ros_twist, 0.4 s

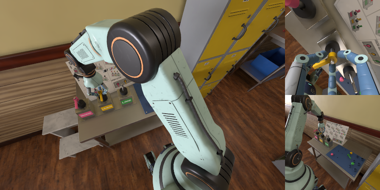R 468 284 179, 0 0 -100, 47 -88 0, 28, tips 0 -23 147, 19 11 146, -19 10 147. Base. Head -21 57. Camera 38 185 703, 51 -20 -84, -36 -93 0

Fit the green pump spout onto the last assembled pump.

twist: {linear: {x: -0.001, y: -0.002, z: 0.027}, angular: {x: 0.00, y: 0.00, z: 0.00}}
gripper: {position: 0.039}
thumb: {thumb_x: 0.000, thumb_y: 0.000, thumb_z: 0.000}
index: {index_x: -0.003, index_y: -0.001, index_z: -0.001}
middle: {middle_x: 0.003, middle_y: -0.001, middle_z: -0.001}
cmd_vel: {linear: {x: 0.000, y: 0.000}, angular: {z: 0.000}}
head: {pan: 0.00, tilt: 0.00}
